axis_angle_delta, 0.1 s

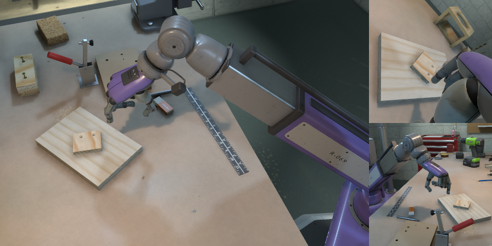R 654 211 78, 8 -8 -99, 76 65 1, 40, tips 15 8 118, 15 89 120, 6 37 87, -9 31 78, -18 32 70. Camera 248 736 761, 30 -61 -74, -89 -45 0

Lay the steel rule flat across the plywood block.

position: -4.4 -3.7 -0.2; rotation: 0.61 0.68 0.40 7.6; gripper: 2.8; thumb: 0.1 0.9 -1.1; index: 0.2 -1.0 -1.5; middle: 0.1 0.0 0.0; ring: 0.0 0.0 -0.1; little: 0.0 0.0 0.0
